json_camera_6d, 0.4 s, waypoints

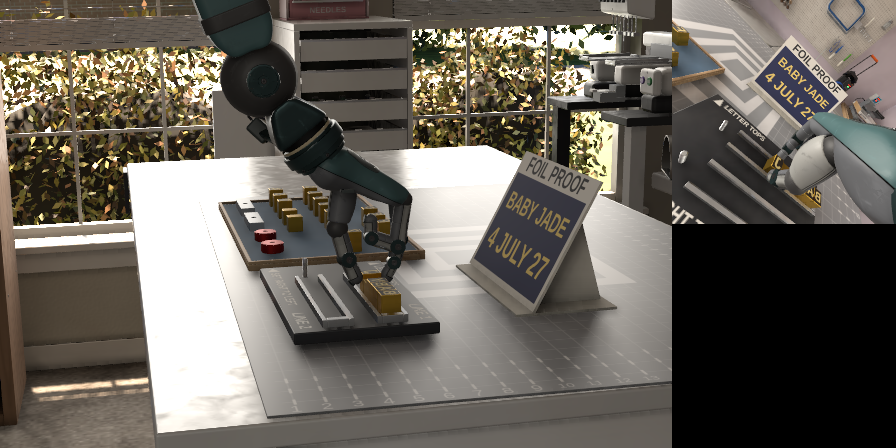R 38 49 1173, 2 98 22, 98 -6 17, 9, tips 15 29 124, 16 62 125, 7 45 63. Base. Camera 348, -2 -98 -22
{"arm": {"position": [0.038, 0.049, 1.173], "rotation": [-0.182, -0.211, 0.960, 0.983, -0.060, 0.173], "gripper": 0.009, "thumb": [0.015, 0.029, 0.124], "index": [0.016, 0.062, 0.125], "middle": [0.007, 0.045, 0.063]}, "base": [0.000, 0.000, 0.000]}

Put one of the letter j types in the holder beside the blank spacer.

{"arm": {"position": [0.039, 0.049, 1.172], "rotation": [-0.181, -0.217, 0.959, 0.983, -0.064, 0.171], "gripper": 0.016, "thumb": [0.015, 0.025, 0.124], "index": [0.016, 0.069, 0.125], "middle": [0.007, 0.043, 0.070]}, "base": [0.000, 0.000, 0.000]}
